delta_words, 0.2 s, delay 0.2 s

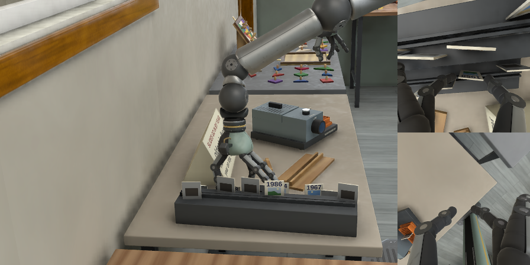R 486 510 2255, 0 100 0, 83 0 56, 27, tips 0 -23 145, 23 99 132, 0 21 147, -23 103 129. L 65 641 1357, -1 98 -18, -90 7 43, 56, tips 0 51 145, 23 -103 128, 0 -23 147, -23 -103 128. Base. Camera 702, -2 34 94, 100 6 0

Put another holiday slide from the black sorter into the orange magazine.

R right 0 open 1t500500500i500503498m500500500r500500500 L near 1 close 8t500495500i500499500m500506499r500500500 B500500500
